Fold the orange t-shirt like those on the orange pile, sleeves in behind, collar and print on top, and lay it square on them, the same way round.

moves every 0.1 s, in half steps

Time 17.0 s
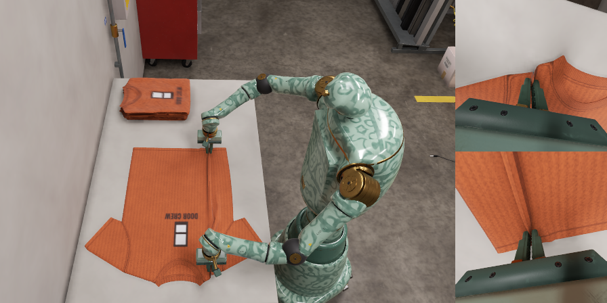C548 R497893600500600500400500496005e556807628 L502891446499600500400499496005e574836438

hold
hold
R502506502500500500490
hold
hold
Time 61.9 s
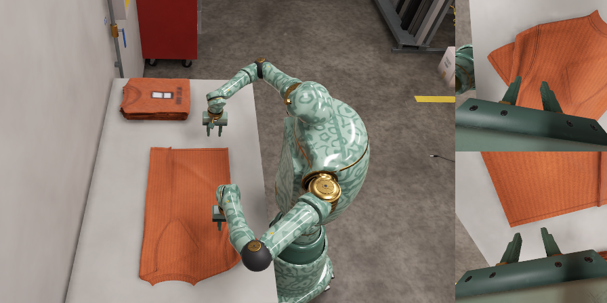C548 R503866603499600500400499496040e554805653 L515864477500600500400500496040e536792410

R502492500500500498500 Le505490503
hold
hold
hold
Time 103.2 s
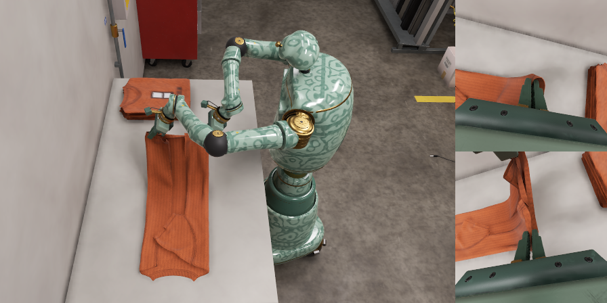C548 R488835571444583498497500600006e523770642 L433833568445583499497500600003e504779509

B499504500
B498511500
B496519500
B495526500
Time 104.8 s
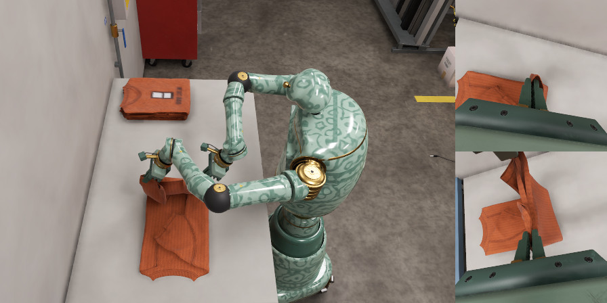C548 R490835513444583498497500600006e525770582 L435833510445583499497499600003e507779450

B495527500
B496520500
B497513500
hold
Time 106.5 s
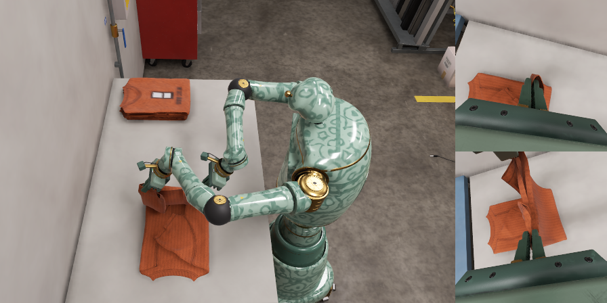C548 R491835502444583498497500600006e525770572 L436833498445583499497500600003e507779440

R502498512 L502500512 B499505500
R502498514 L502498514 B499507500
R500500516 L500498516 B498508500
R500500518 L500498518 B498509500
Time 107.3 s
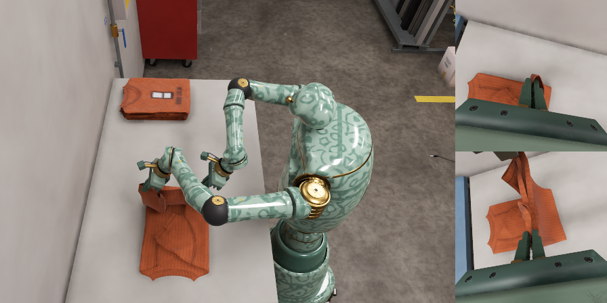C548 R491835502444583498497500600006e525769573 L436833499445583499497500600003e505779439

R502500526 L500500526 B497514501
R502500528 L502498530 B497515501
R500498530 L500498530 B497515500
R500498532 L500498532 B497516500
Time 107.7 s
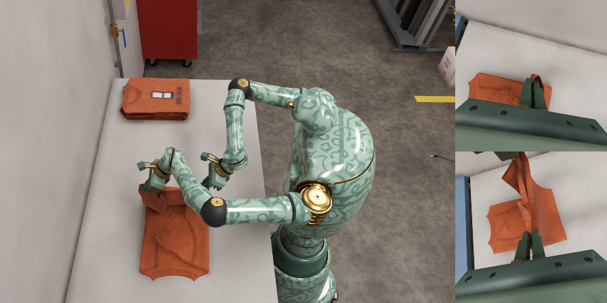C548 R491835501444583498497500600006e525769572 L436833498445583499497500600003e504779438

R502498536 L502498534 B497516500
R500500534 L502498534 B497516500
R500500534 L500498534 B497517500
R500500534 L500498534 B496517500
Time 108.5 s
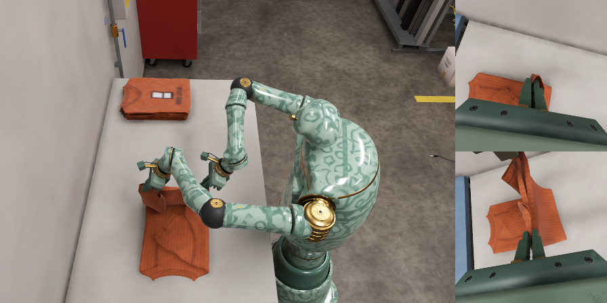C548 R491835502444583498496500600006e528768572 L436833499445583499497500600003e504780438

R500498534 L500500532 B497516500
R502498532 L500498532 B496516500
R502498530 L500498532 B496516501
R500498530 L502496530 B497515500
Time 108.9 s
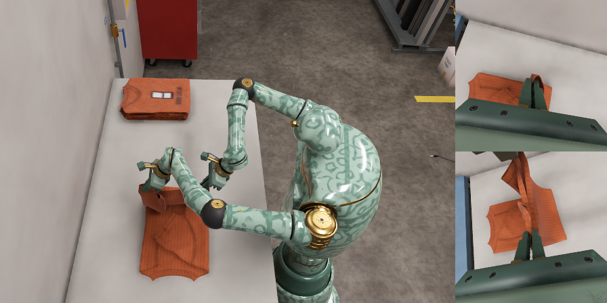C548 R491835502444583498496500600006e530768571 L436833498445583498497500600003e505781438

R500500528 L500498528 B498514500
R500500528 L500500528 B498513500
R500500526 L500498526 B497512500
R502498522 L502498522 B497512500
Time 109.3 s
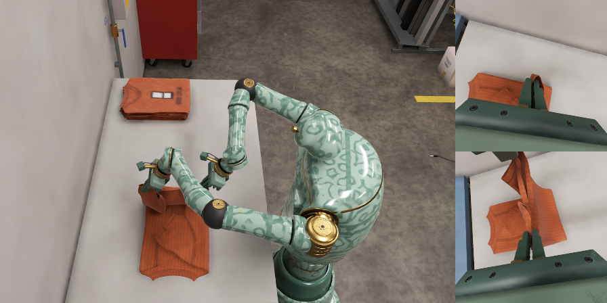C548 R490835502445583498497500600006e532768571 L435833498445583499497500600003e506782439

R502498520 L502498522 B498511500
R500498518 L500498518 B498509500
R500500518 L498500518 B498508500
R502498516 L502498516 B499507500
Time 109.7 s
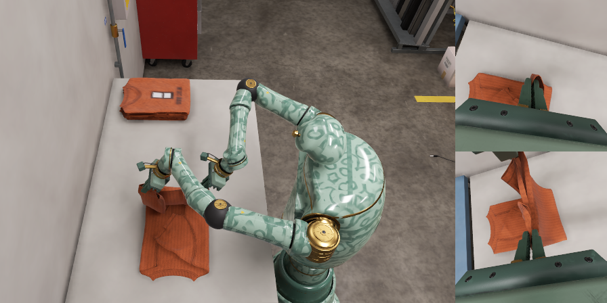C548 R491835501445583498496500600006e534768571 L436833498445583499497500600003e507783440

R502498512 L502498512 B499506500
R500500508 L500498508 B499505501
R502500506 L500498506 B499504500
R502498504 L502498504
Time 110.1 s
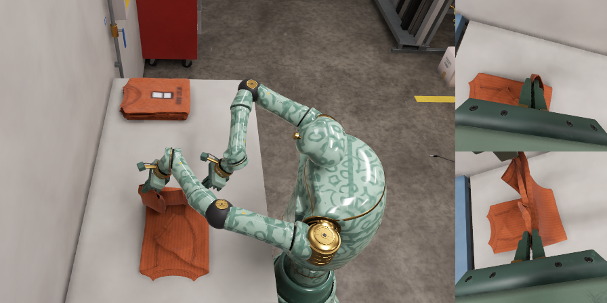C548 R491835501445583498496500600006e535769570 L436833498445583499497500600003e508783440

hold
hold
L500498500
hold
hold
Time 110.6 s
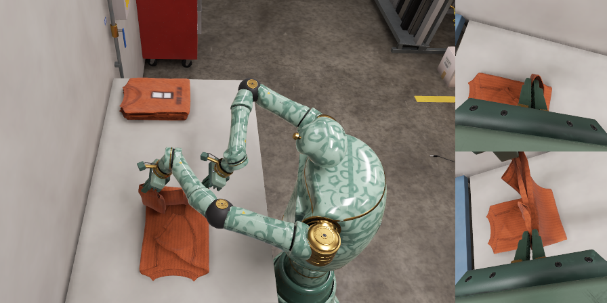C548 R491835501444583498497500600006e535769571 L436833498445583499497500600003e508784440

hold
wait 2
R502502494 L502502494
R502504488 L502504488
R502506482 L502508480
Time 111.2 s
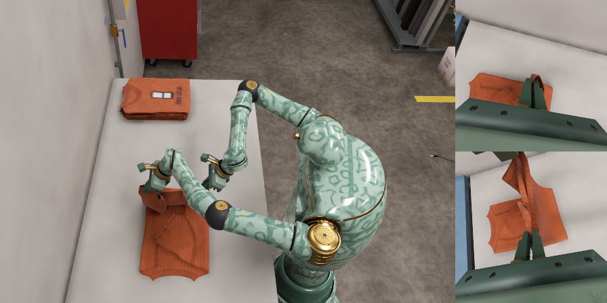C548 R491836500445583498497500600006e534769570 L436834497445583499497500600003e508784439

R502508476 L502510476
R502512472 L502512474
R502514468 L502514470
R504518464 L502518464
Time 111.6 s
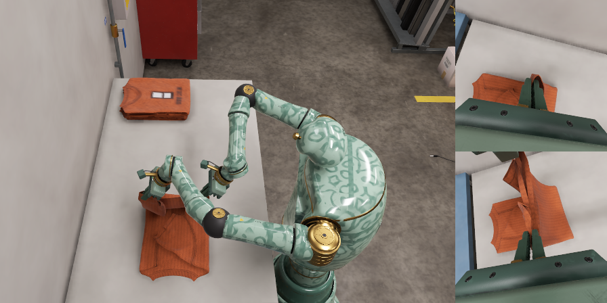C548 R491839494445583498497500600006e531770564 L436837491444583499497499600003e506784432

R504520460 L504520460500500498500
R502522460 L504522460
R504524460500500498500 L504524462
R504524462 L502526464
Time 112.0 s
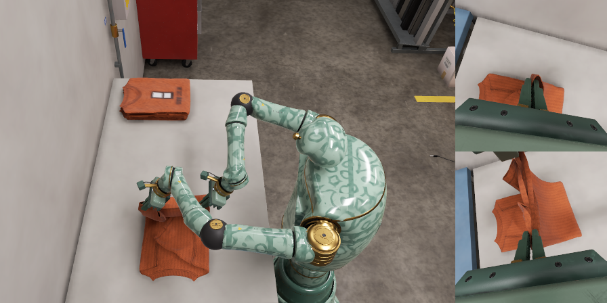C548 R492844485445584498497500600006e528774556 L437842483445584499497499600003e505786423

R502524462 L502526464
R502526464 L502526462
R502526464 L502526464
R504528464 L504528466
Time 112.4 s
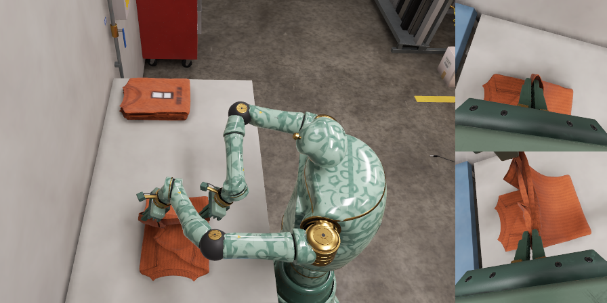C548 R492849479445584498497500600006e526778548 L437847476445584499497499600003e505789416

R502526466 L504528468498500498500
R502528468500500498500 L502530468
R502530468 L502530470500500498500e502508478
R504534468e498512462 L502532470
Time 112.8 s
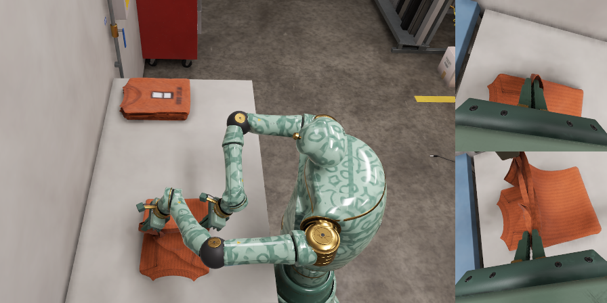C548 R492855472446584499497500600006e525783540 L437854469446584498497500600003e505791411

R504534470e498504460 L502532472
R504534470500500498500e498510464 L502536470500500498500
R502534472e500522468 L504538472
R500536472 L502534472
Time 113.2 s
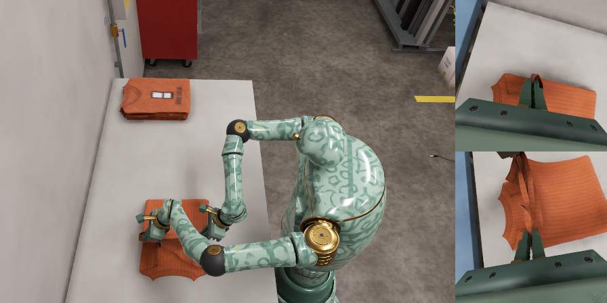C548 R493864464447585499497500600006e524786532 L438862462447585498497500600003e506795406

R502536472 L502534474500500498500
R504536472498498498500 L502538474
R502536472 L502538474
R502538474500500498500 L502538474
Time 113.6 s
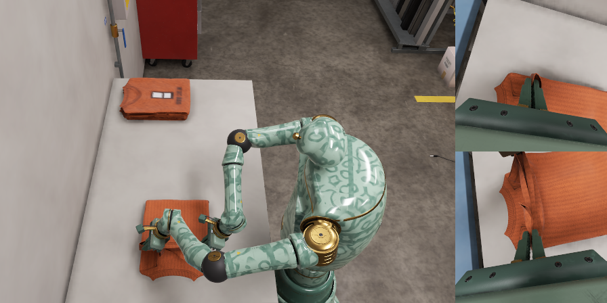C548 R493872459448586498496500600006e525793526 L438871457448585498497500600003e507799403

R502536474 L502536474
R502536474 L502536474502500498500
R502536474 L502534476
R502532478500500498500 L502532480500500498500
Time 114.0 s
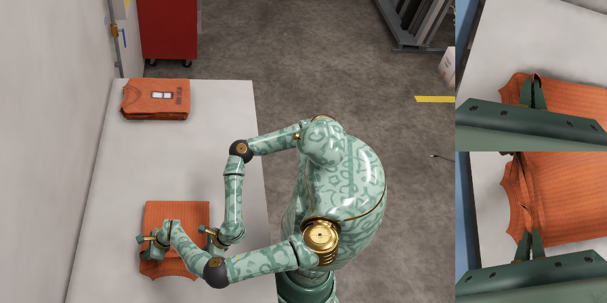C548 R493880453449586499497500600006e527799519 L438878451449586499497500600003e508803401

R502528480 L502528482
R502526484 L502524484
R502522486 L502522486
R502516490 L500516488
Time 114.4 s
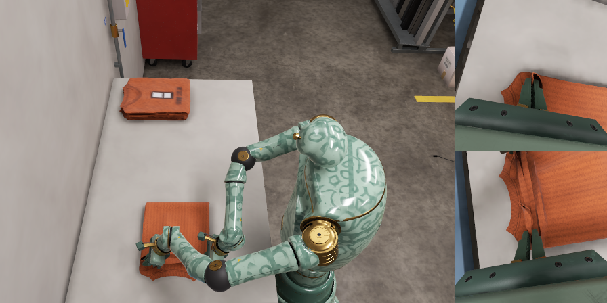C548 R493885450450586499497500600006e530804515 L438883449449586498497500600003e509806400

R500510492 L500512492
R500506496 L502506496500500498500
hold
hold
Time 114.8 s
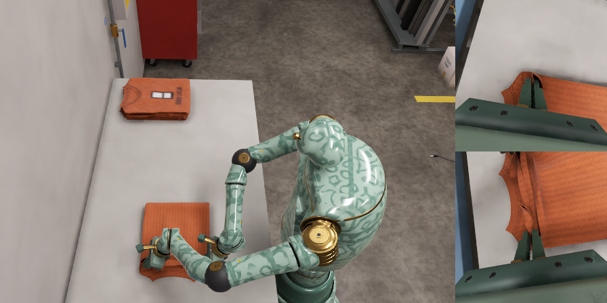C548 R493887449449586499497500600007e530806514 L438885447450587498497500600003e509807400

hold
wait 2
R502498500500500498514 L500500500500500500517
hold
R500500500
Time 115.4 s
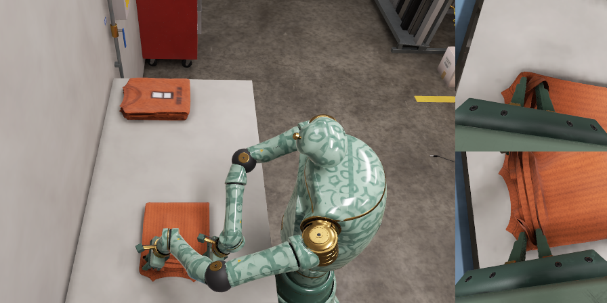C548 R493887449450587499496500600021e530806514 L438885447450587498497500600020e509807400

hold
hold
hold
hold
hold
hold
hold
hold
hold
hold
hold
hold
hold
hold
L502498500
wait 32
R502498498 L500498498
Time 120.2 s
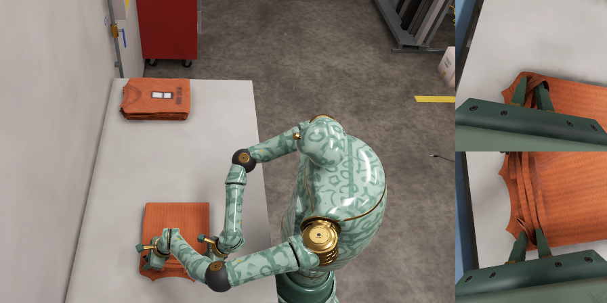C548 R493887449450587499497500600021e530806514 L438885447450587498497500600020e509807400

R502498496 L500498496
R502498492 L500498492
R502498490 L502498488
R502498488498500500500 L502496486
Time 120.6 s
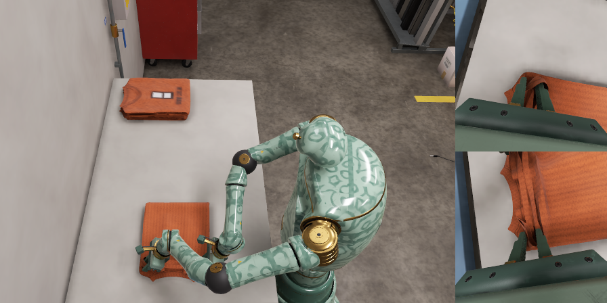C548 R493887447450587499497500600021e531806512 L438885445450587498497500600020e510806398

R502496488 L502494488
R500490490498500500500 L502490488498500498500
R500484492496500500500 L502484490496500498500
R500478494494500500500 L502478492496500498500
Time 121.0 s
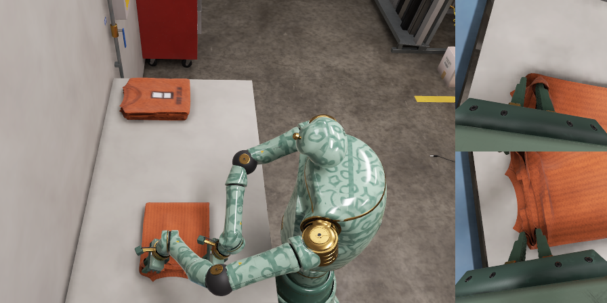C548 R493884445450587496497502600021e531805512 L439882443451587497497502600020e510805396

R502472496494498500500 L502472494494498496500
R502470496494498498500 L500470496494498496500
R500470498494500498500 L502470498494500494500e494476504
R500472502494500498500 L502472500494500494500e492476508
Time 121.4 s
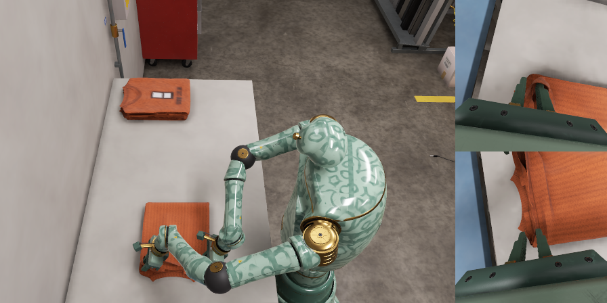C548 R493878445451587492496507600021e529802515 L439876442454589493496506600020e509801396

R500472504494500496500 L502472506494500492500
R500472510494500494540 L504472510492498492540
R498472514494500494500 L504470514492498492500
R498472518492500496500 L504472518492500492500
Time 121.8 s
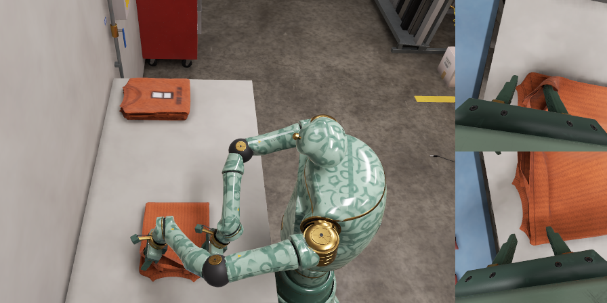C548 R493872447455588488496511599061e527799520 L439870444459591488496511599060e507797399

R498472522492498496500 L504472524494500492500
R496474524494498494500 L504472526494498492500
R496476524494500494500 L504474526494498492500
R498480520496500496500 L502478522494500494500
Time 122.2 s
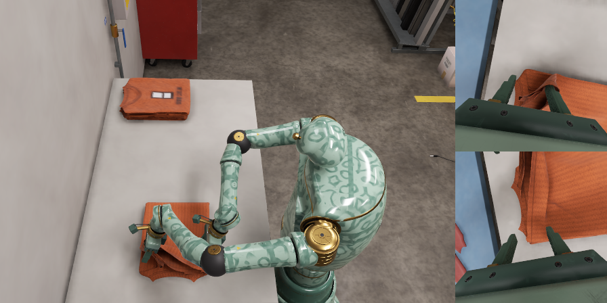C548 R492867452458589483496517599061e525796528 L440865450465592484496516599060e506794406

R498484516496500498500 L502482516496500496500
R500488510 L502488510498500498500
L502494504
hold
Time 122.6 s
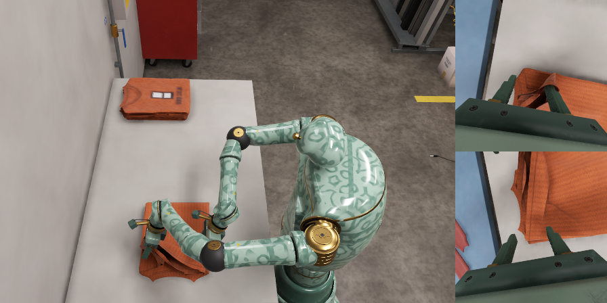C548 R492865454459589482496518598061e525795532 L440863452466592483496517598060e505793409

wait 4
L500500498
hold
hold
hold
